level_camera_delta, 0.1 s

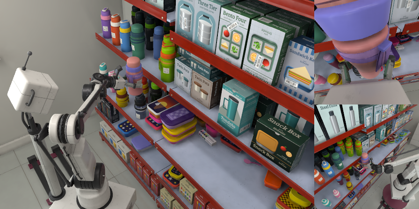R -125 988 1460, 80 33 50, 53 0 -85, 83. Base. Camera 1357, 0 62 78, 100 1 0

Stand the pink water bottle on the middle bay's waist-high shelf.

R521554454499505501490 B500500500
